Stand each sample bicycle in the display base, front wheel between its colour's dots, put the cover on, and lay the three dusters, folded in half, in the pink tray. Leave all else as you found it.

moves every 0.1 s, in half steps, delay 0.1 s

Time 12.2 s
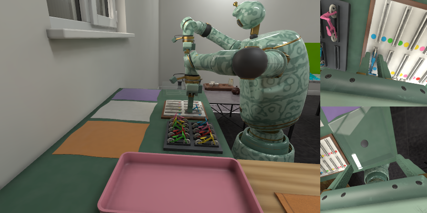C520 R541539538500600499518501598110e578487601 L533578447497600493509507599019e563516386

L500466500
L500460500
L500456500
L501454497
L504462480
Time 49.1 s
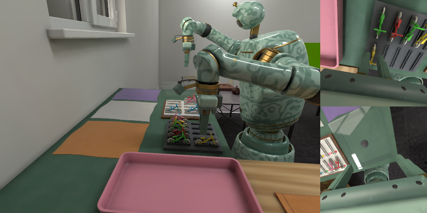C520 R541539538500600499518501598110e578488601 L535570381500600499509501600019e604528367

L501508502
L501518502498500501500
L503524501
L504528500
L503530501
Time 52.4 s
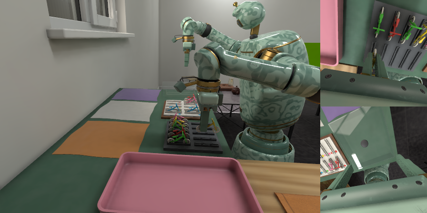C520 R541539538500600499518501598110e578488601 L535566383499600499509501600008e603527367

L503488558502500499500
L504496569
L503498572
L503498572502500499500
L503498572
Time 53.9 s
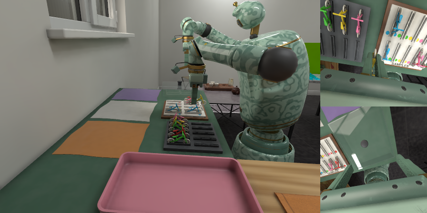C520 R541539538500600499518501598110e578487601 L535565439499600503510497599008e575515378

L503498572
L502498570
L502500570502500499500
L502500570
L503502563503500501500
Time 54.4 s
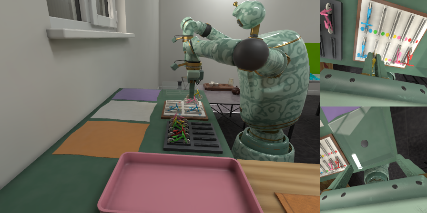C520 R541539538500600500518501598110e578487601 L535565459500600505510495599008e561509389

L502506555
L502518537
L500530520
L501536506
L501536502
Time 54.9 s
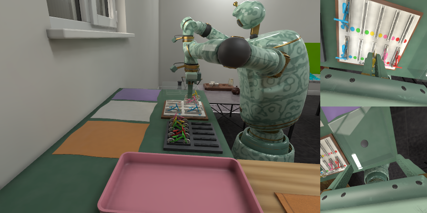C520 R541539538500600499518501598110e578487601 L535571468499600506510494599008e555511396

L502530499
L502522499
L502512499
hold
hold
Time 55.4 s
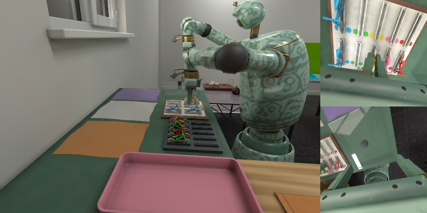C520 R541539538500600499518501598110e578487601 L535576468499600506510494599008e554514396

hold
L500502500
L500506500502498499500
L502506499
L502506499
L502508499
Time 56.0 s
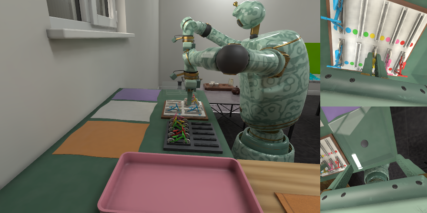C520 R541539538500600499518501598110e578487601 L535578468500600507509493599008e554515395

L500508500
L500508500e500496500
L500506500501500502500
hold
hold
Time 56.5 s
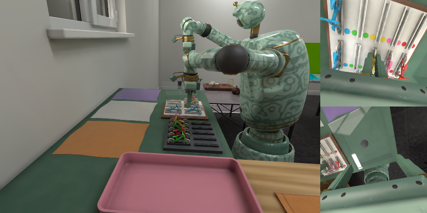C520 R541539538500600499518501598110e578487601 L535579468499600507509493599008e554515395

hold
L503500501500500500511
hold
hold
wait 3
L502490499
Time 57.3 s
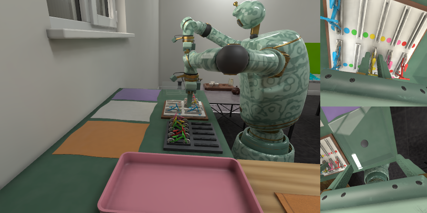C520 R541539538500600499518501598110e578487601 L535579468499600507509493599019e554515395

L502478499
L500466500
L500460500
L502456499
L500454496
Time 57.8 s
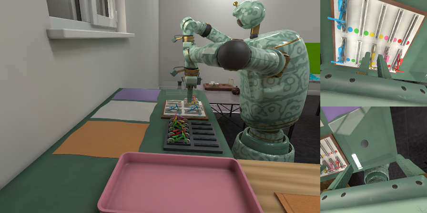C520 R541539538500600499518501598110e578487601 L535571468499600507509493599019e555510395

L496460482
L490470465
L485484445497500499500
L482494433
L480500430
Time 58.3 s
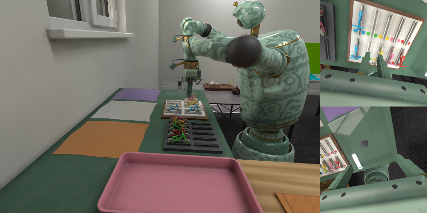C520 R541539538500600499518501598110e578487601 L532564456499600506509494599019e562510388

L479500428498500501500
L481500427
L481500427
L479500428497500499500
L479498428496500500500
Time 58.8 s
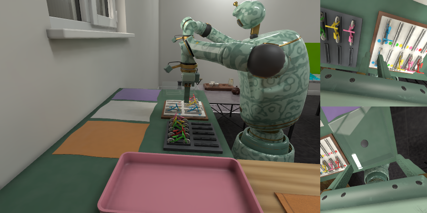C520 R541539538500600499518501598110e578487601 L527565436500600505509495599019e573515379

L480498430
L480498430
L479500428498500501500
L479500428
L479498428496500502500
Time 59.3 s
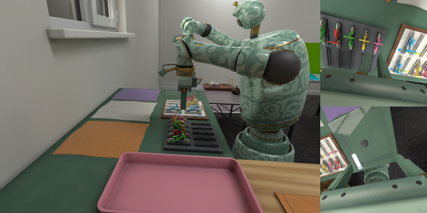C520 R541539538500600499518501598110e578487601 L521565416500600503509497600019e580518375

L479498428
L479500428
L479500428498500501500
L479498428496500502500
L480498430
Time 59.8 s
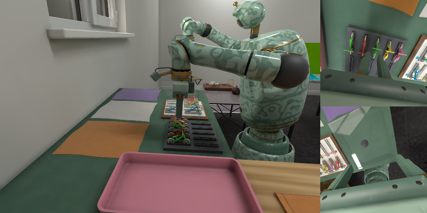C520 R541539538500600499518501598110e578487601 L516565396500600501509499600019e583519373

L481500436
L485502445496500502500
L488510461
L493518477
L497522488
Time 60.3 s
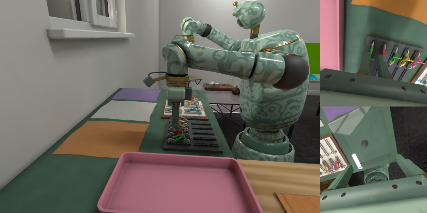C520 R541539538500600499518501598110e578487601 L512567384500600499509501600019e583520373

L500520496
L503512501
L501502502
hold
hold
L503508501
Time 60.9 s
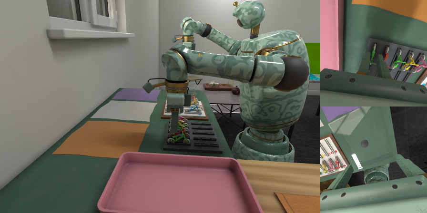C520 R541539538500600499518501598110e578487601 L512570383499600499509501600019e583521373

L503516501
L503524501
L503528501501500497500
L501528502
L500528500500500500500
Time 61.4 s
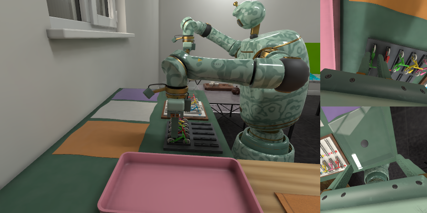C520 R541539538500600499518501598110e578487601 L513576383500600499509501600019e583522373

L502524499
L502518499
L501508502
hold
hold
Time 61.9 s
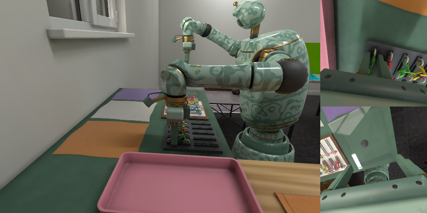C520 R541539538500600499518501598110e578487601 L513581383500600499509501600019e583523373

hold
L502498499500500500497
hold
L500500500500500500497
L500500500
L502498499500500500497
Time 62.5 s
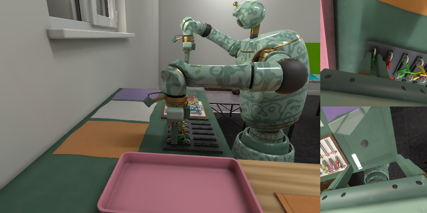C520 R541539538500600499518501598110e578487601 L512581383500600499509501600013e583523373

L502498499
L500498500500500500497
hold
hold
hold
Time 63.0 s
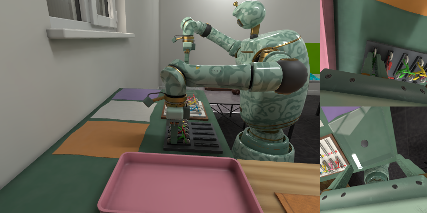C520 R541539538500600499518501598110e578487601 L512581383500600499509501600008e583523373

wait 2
L503490501
L503482501
L502474499
L500470500
L500462500
L501454502
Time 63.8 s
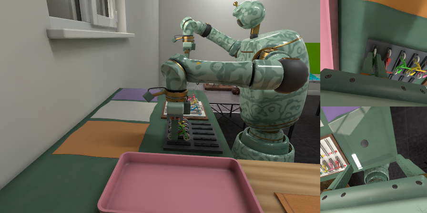C520 R541539538500600499518501598110e578487601 L513575383500600499509501600008e583522373

L504450503
L505452511e500486500
L511468532e501486497
L519484553
L522496565
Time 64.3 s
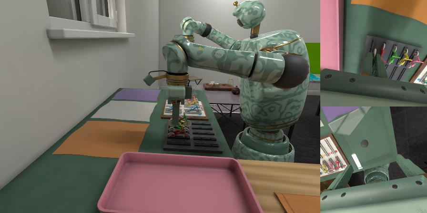C520 R541539538500600499518501598110e578488601 L514564388500600499509501600008e583519373

L523498567
L525500566
L525500566
L524500568
L524498568
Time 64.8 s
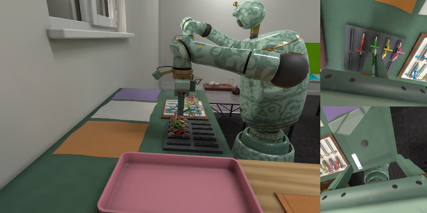C520 R541539538500600499518501598110e578487601 L519564406500600499509501600008e582519374

L523498567
L523498567
L523500567
L523500567
L523498567499500498500
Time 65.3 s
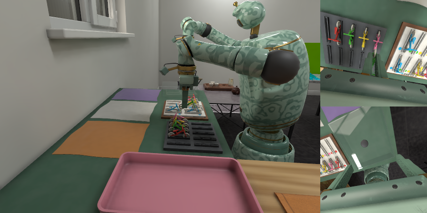C520 R541539538500600499518501598110e578487601 L525564425499600499509501600008e576516377

L523498567e468476522
L523500567e469476524
L523498567
L523500567
L522500565
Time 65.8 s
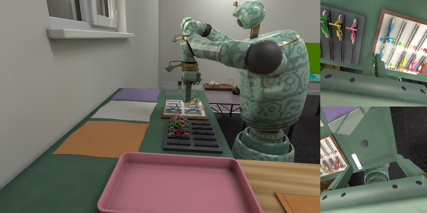C520 R541539538500600499518501598110e578487601 L530564444500600499509501600008e567511384

L522502560500498500500
L518506551
L512518534
L506530517
L503536505
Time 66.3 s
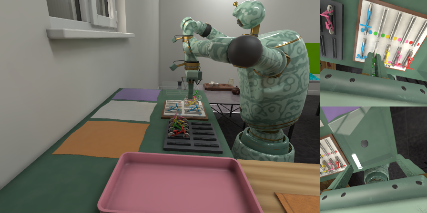C520 R541539539500600499518501598110e578487601 L534567457500600499509501600008e560510391

L503536501
L502530499
L500522500
L500512500
hold
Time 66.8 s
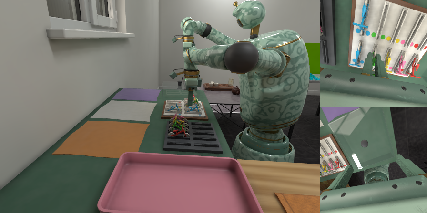C520 R541539538500600499518501598110e578487601 L534575457500600499508501600008e559513391

hold
hold
L500502500
L500504500501502502500
L500506500
L502506499
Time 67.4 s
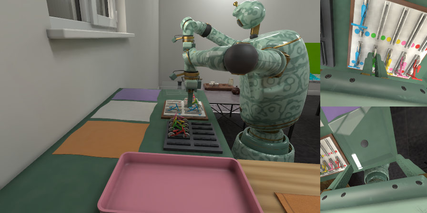C520 R541539538500600499518501598110e578487601 L534576457499600500509500600008e559514390

L503506501
L503506501
L500508500
L500506500
hold
